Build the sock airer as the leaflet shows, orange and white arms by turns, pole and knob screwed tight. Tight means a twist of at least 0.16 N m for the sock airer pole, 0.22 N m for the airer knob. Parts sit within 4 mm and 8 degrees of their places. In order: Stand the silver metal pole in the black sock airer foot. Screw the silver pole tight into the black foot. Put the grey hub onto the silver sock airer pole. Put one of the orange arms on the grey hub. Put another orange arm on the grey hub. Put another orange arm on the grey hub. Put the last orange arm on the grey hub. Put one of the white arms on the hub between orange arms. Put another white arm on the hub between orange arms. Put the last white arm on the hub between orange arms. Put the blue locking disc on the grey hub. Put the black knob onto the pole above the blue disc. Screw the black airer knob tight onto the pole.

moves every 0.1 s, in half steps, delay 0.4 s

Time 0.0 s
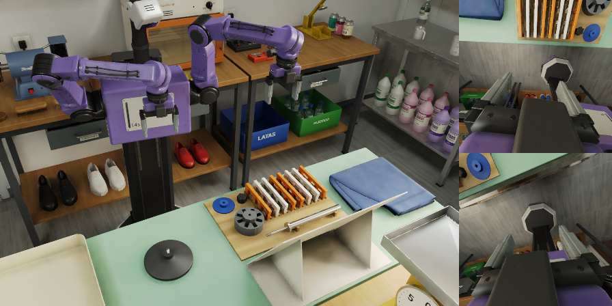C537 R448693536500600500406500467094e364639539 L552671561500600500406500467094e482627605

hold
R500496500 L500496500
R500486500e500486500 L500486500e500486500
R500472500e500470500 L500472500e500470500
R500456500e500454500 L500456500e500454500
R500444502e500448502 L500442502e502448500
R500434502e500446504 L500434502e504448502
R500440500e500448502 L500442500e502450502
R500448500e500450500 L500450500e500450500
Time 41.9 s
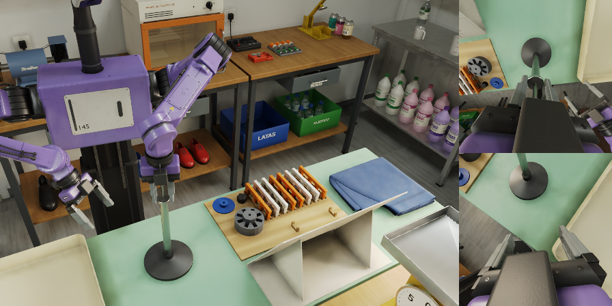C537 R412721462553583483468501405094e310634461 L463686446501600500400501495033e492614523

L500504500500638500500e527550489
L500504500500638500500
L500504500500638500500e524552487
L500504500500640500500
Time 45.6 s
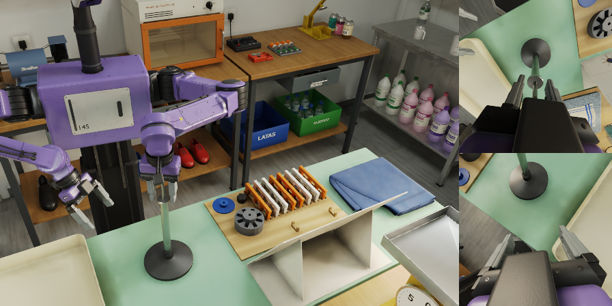C537 R412721462553583483468500405094e310634461 L463685446500600500600500492044e507645516

L500498500500362500500
L500500500500362500500e485460508
L500500500500362500500
L500500500500362500500e479458510
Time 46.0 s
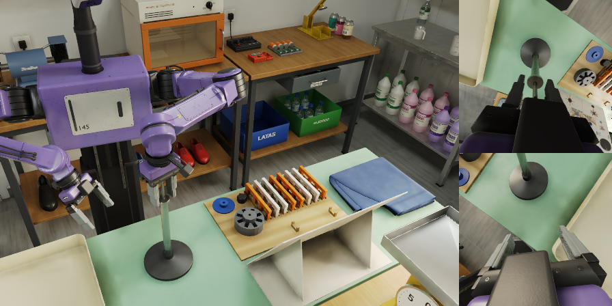C537 R412721462553583483468501405094e310634461 L463686446500600500564500577044e506636518

L500498500500362500500
L500498500500362500500e473456507
L500498500500360498500
L500500502500362500500e467456506
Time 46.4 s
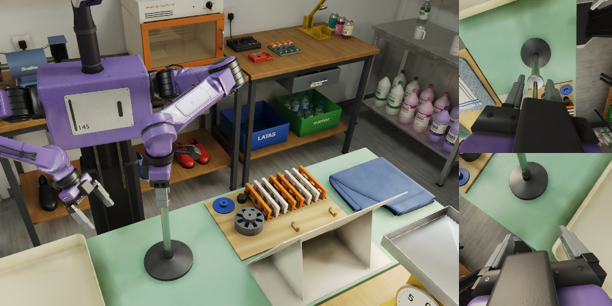C537 R412721462553583483468501405094e310634461 L463686446500600500484500599044e503629520

L500500500500362500500
L500500500500362500500e461460508
L500498500500362500500
L500498500500362500500e453462507
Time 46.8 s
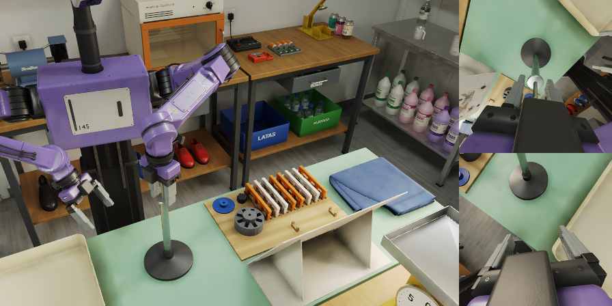C537 R412721462553583483468501405094e310634461 L463685446500600500415500552044e498620522

L500498500500362500500
L500500500500360500500e445466504
L500500500500360500500
L500500500500362500500
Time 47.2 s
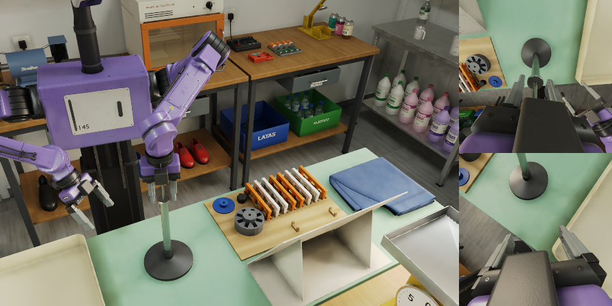C537 R412721462553583483468501405094e310634461 L463686446500600500404500471044e491613523

L500500500500362500500e437472501
L500498500500362500500
L500500502500370500500
L500504502500410500500
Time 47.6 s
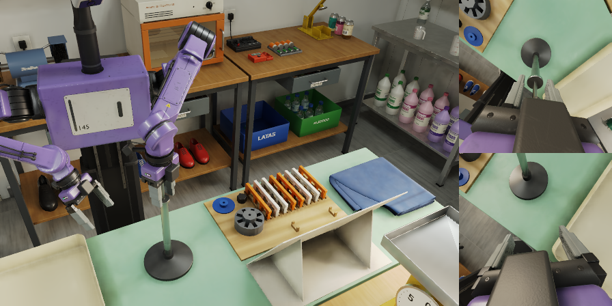C537 R412721462553583483468501405094e310634461 L463686446500600500460500408044e481606524

L500508502500456500500
L500508500500488500500
L502506500500498500486e506504499
L500502500e506502499
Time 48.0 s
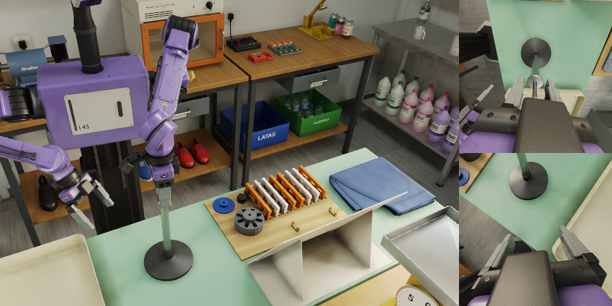C537 R412721462553583483468501405094e310634461 L463685446500600500532500405044e470601525

hold
L500502500
L500502500500510500500
L500502500500548500500
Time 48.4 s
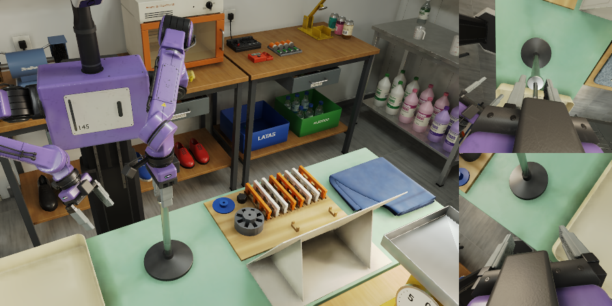C537 R412721462553583483468501405094e310634461 L463686446500600500551500414033e467601524

L500502500500590500500
L500502500500622500500e561520499
L500502500500632500500
L500502500500634500500
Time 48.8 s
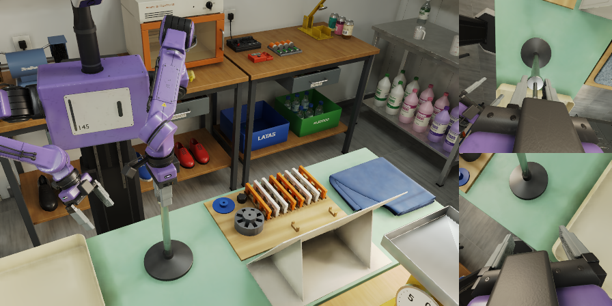C537 R412721462553583483468501405094e310634461 L463686446500600500548500412033e467601524

L500502500500634500500e563532495
L500502500500634500500
L500502500500634502500
L500504500502632502500e555540492
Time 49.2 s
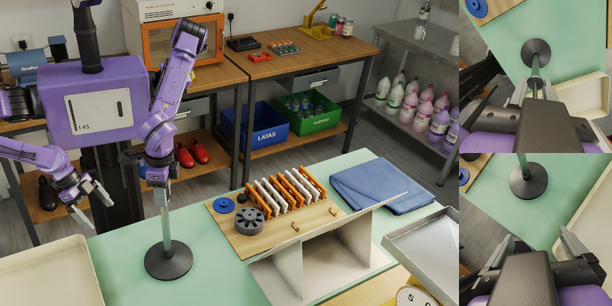C537 R412721462553583483468501405094e310634461 L463686446500600500490500401033e476604524

L500504500500632502500
L500504500500632500500e549546491
L500504500500634500500
L500504500500634500500
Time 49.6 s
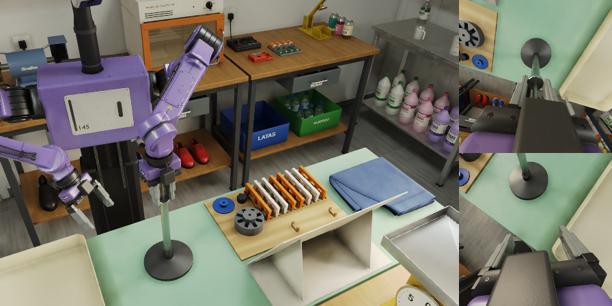C537 R412721462553583483468501405094e310634461 L463686446500600500415500448033e486609524

L500504500500634502500e537546490
L500504500500634502500
L500502500500634500500e533550490
L500502500500632500500
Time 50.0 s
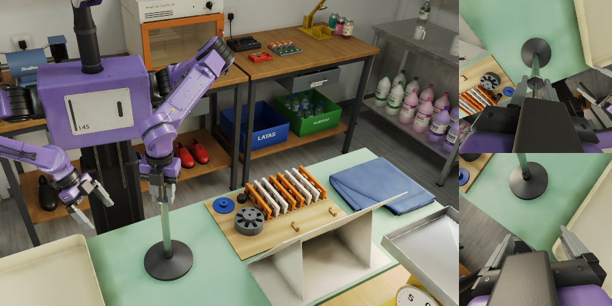C537 R412721462553583483468501405094e310635461 L463686446501600500404501526033e494616523

L500504500500632500500
L500504500502632500500e521548488
L500504500500634500500
L500504500500634500500
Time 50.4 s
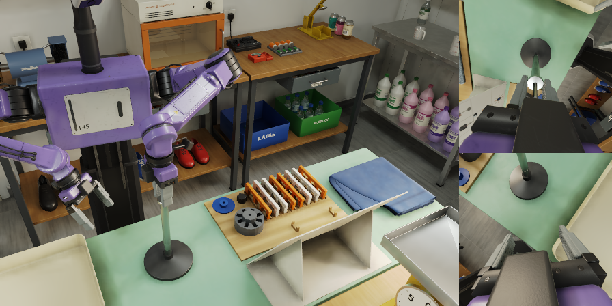C537 R412721462553583483468501405094e310634461 L463687446500600500445500583033e500624521

L500504500500634502500e515546490
L500504500500634500500
L500504500500634500490e511548489
L500504500500634500500
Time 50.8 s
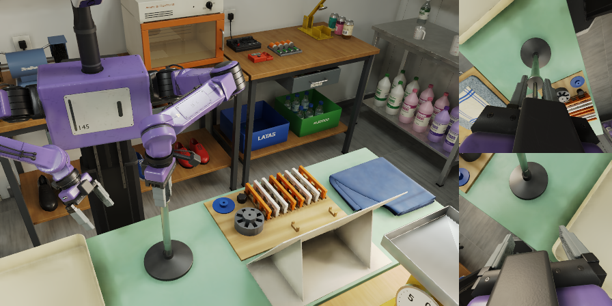C537 R412721462553583483468501405094e310634461 L463687446500600500532500595033e504632519

L500504500500634500500e507550489
L500504500502632502500
L500504500500628502500
L500504500500608502500e503538492
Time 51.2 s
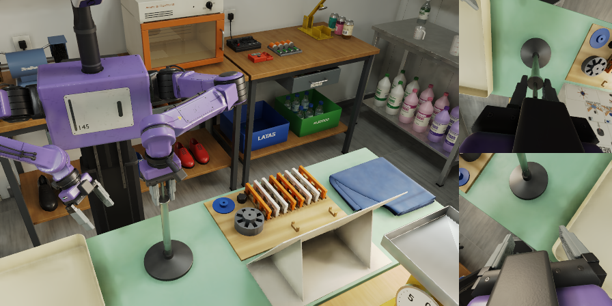C537 R412721462553583483468501405094e310634461 L463687446500600500591500541033e507639518

L500504500500584500500
L500504500502564500500
L500504500502558500500
L500504500500556500500e500526496
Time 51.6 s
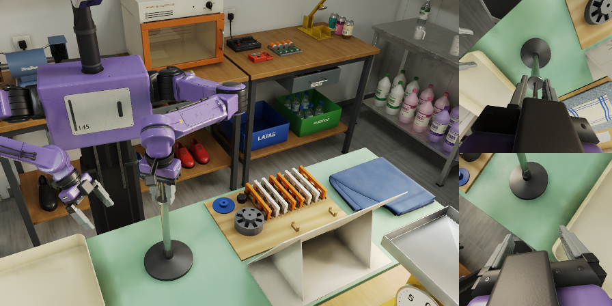C537 R412721462553583483468501405094e310634461 L463687446500600500593500464032e507646516

L500504500500558502500
L500504500500558502500
L500504500502556500500
L500504500502538500500
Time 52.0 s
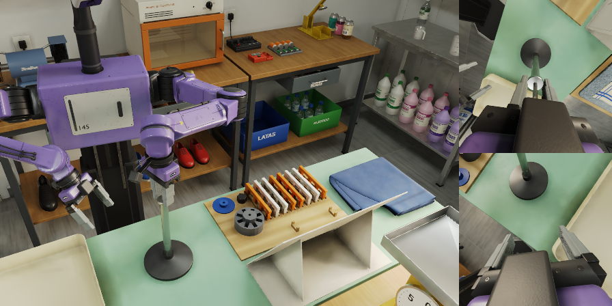C537 R412721462553583483468501405094e310634461 L463687446501600500574500433032e507651515

L500504500500520500500
hold
L500506500500504500500
hold
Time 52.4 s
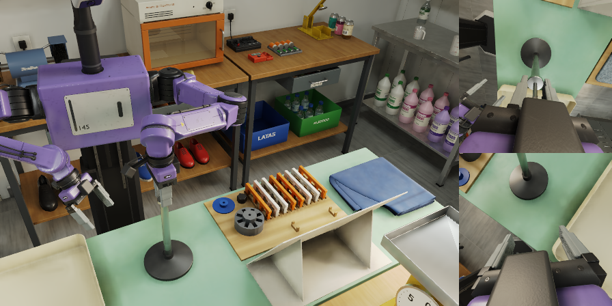C537 R412721462553583483468501405094e310635461 L463687446500600500544500410032e507654514

L500506500500502500518
hold
hold
hold
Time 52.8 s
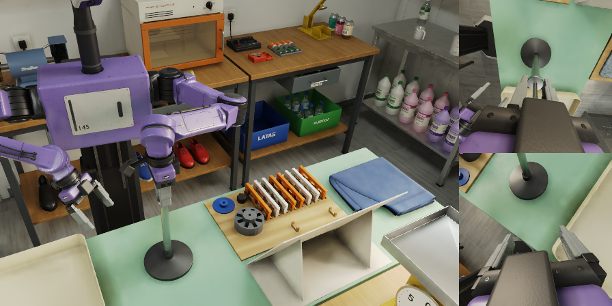C537 R412721462553583483468501405094e310635461 L463687446500600500540500408032e507655514

L502496500
L506460503
L511414505502498500500e494446503
L525378511500486500500e493422509
L536372518500470500500
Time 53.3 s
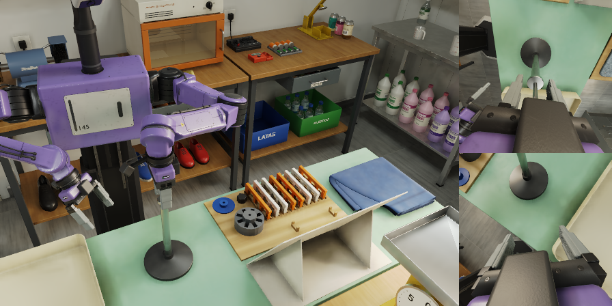C537 R412721462553583483468501405094e310635461 L463687446500600500539500408050e507655514

L552392522500436498500
L561416527500406498500
L573444528500384500500
L581464533500378500500
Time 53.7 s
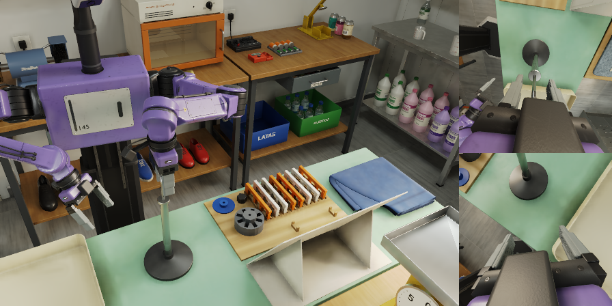C537 R412721462553583483468501405094e310634461 L466672447500600500543500410050e507648515

L587484536500376500500e523466561
L587498536502376500512e525480561
L587512536500376500500e526490559
L585520536500378500500e526494559
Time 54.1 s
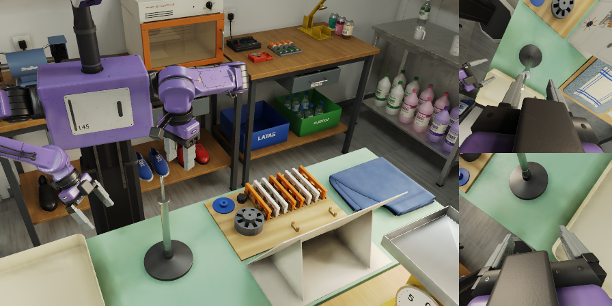C537 R412721462553583483468501405094e310634461 L477658452500600500585500447050e508633523

L582532539500378498500e526500559
L576540541502378498500e524504557
L572550540502378498500
L564558537500378500500
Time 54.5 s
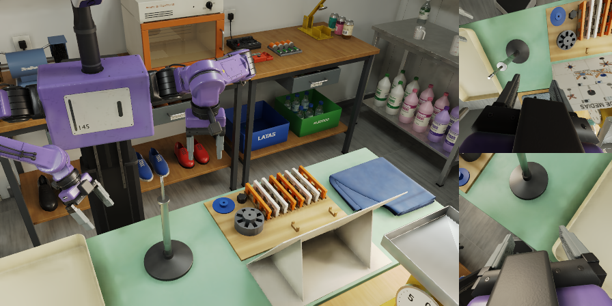C537 R412721462553583483468501405094e310634461 L490657457499600500599501511062e513628534

L558566537500378500500
L550572536500378500500e519520546
L544576535502378500500e517522542
L537580532502376498500e516524538
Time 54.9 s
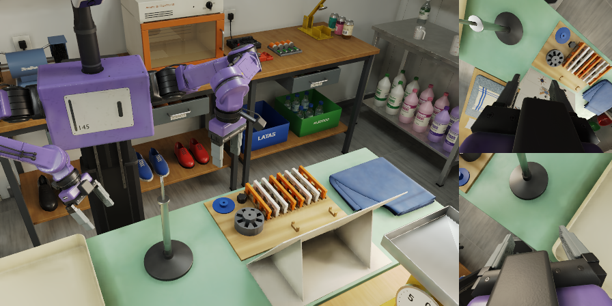C537 R412721462553583483468501405094e310634461 L506665465500600500557500582062e517629545

L531584532502376498500
L527586531500376498500
L525586529500378500500
L523588529500378500500e511524527
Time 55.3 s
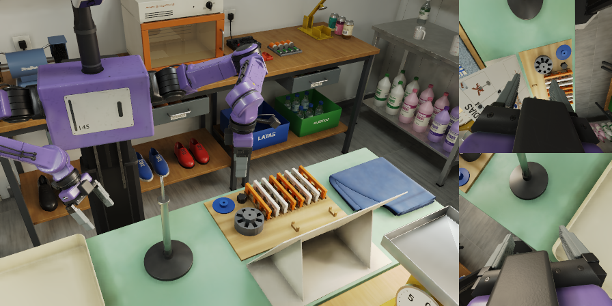C537 R412721462553583483468501405094e310634461 L515678471499600500485500599062e521632553

L519588526500378500500e510524521
L519590524500378500500e508524519
L518592522500378500500e505516513
L516592520500382500500e505516507
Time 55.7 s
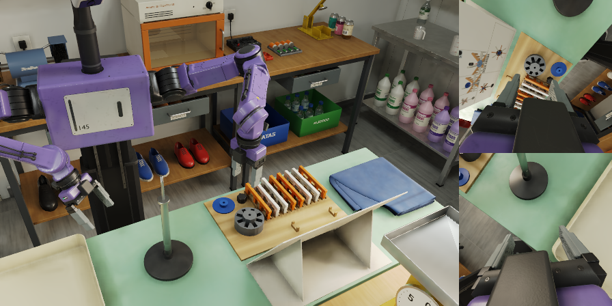C537 R412721462553583483468501405094e310634461 L520693476500600500421500561062e523635560

L512592517500406500500e506518503
L510590515500438498500
L509582511500470500500
L505568507500488500500
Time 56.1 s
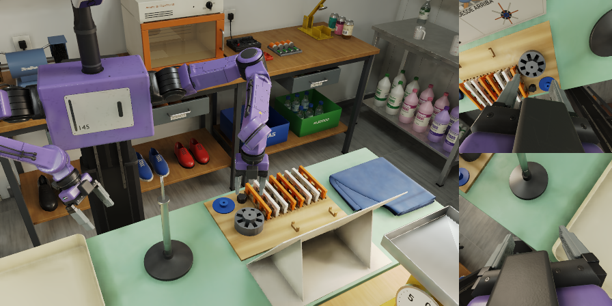C537 R412721462553583483468501405094e310635461 L524710481500600500400500490062e524639563

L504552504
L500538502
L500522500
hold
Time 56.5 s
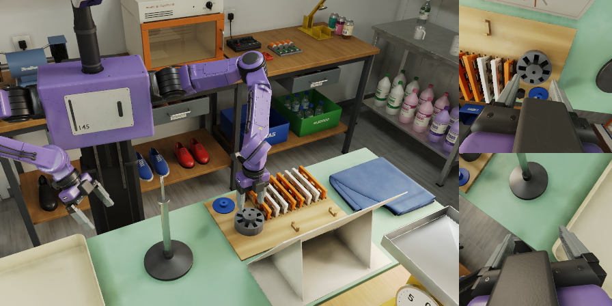C537 R412721462553583483468501405094e310634461 L525725483500600501411500455062e525642562

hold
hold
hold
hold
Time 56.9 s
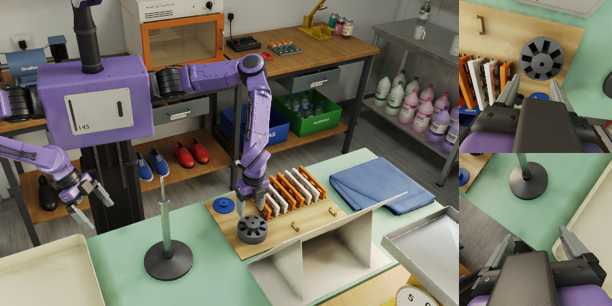C537 R412721462553583483468501405094e310634461 L526732483500600501411500454062e525644560

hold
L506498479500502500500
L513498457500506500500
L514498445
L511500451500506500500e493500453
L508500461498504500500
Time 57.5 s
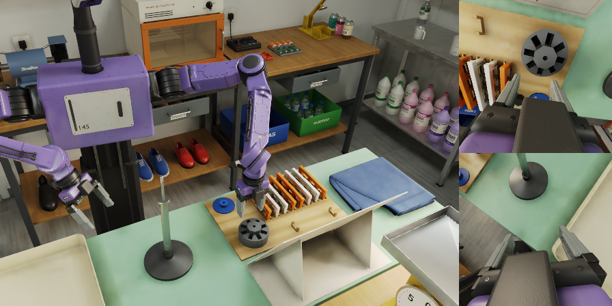C537 R412721462553583483468501405094e310634461 L526732483500600500411500454062e525644560

L509500473
L506498485
hold
hold
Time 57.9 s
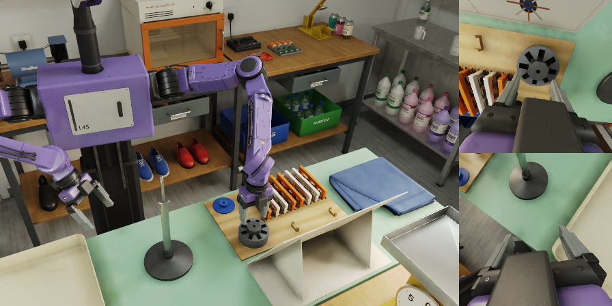C537 R412721462553583483468501405094e310634461 L528732474500600501410500457062e524642551

hold
L500500500
hold
hold
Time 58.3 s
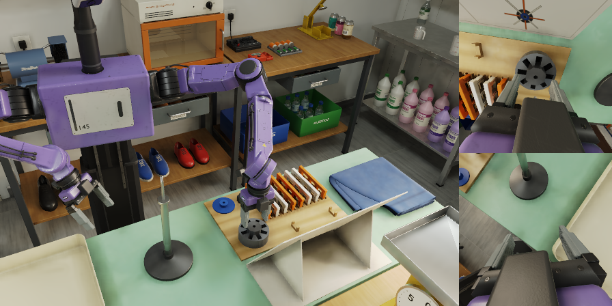C537 R412721462553583483468501405094e310634461 L529732472500600500409500458062e523642548

L500518498
L500536498
L500544498
L500538498
L500522500
L500510500500502498460
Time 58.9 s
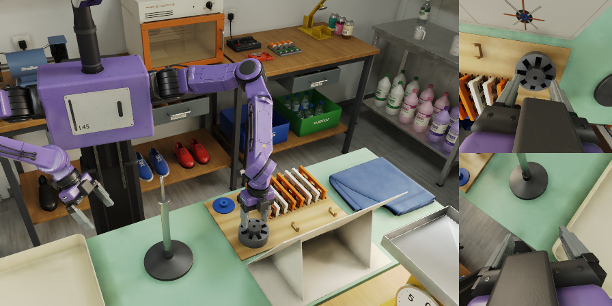C537 R412721462553583483468501405094e310634461 L529732471500600500409500458062e523642548

L500500502500500498460
L500500500500500500460
L500500500500500500490
L500492500500500500490
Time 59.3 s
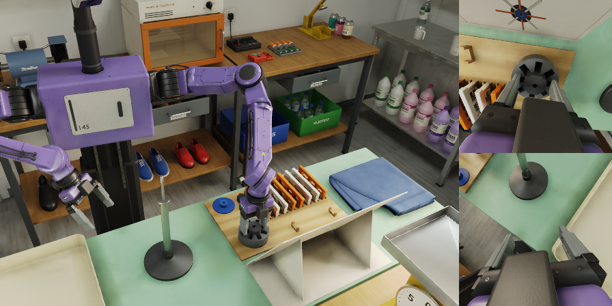C537 R412721462553583483468501405094e310634461 L529739471500600500409500458062e523645545

L498458500500500500490
L494414499e501476528
L488374497
L480356498500498500500
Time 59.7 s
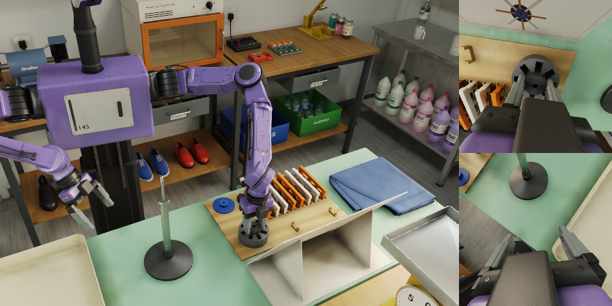C537 R412721462553583483468501405094e310634461 L529739471500600500409500458044e523645545

L472350497
L464350496e484446520
L454352495502498500500e480448514
L446356494502496500500
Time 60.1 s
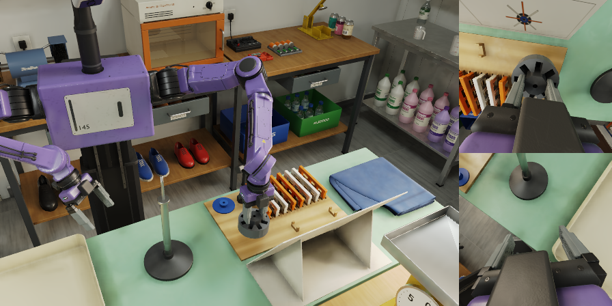C537 R412721462553583483468501405094e310634461 L528725471500600500409500458044e523641549

L436360493
L426364492
L417368487500498500500e457436489
L411376482500496500500e452438483
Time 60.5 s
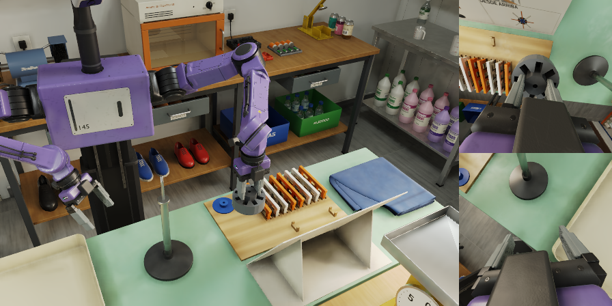C537 R412721462553583483468501405094e310634461 L521699470500600500410500457044e521631553

L410390476e449442472
L413406470e443446466
L419430467e448456462
L425448466e452466462
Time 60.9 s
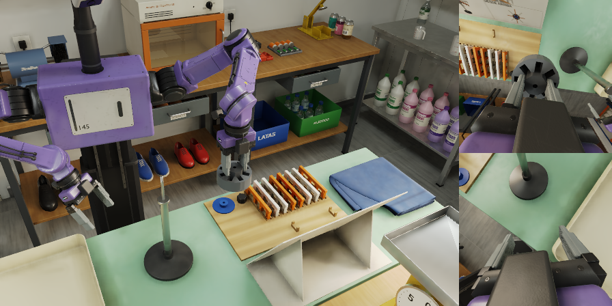C537 R412721462553583483468501405094e310634461 L509675469500600500411500455044e514620553

L437466467500498500500e462476464
L447476470
L459486473
L464492478
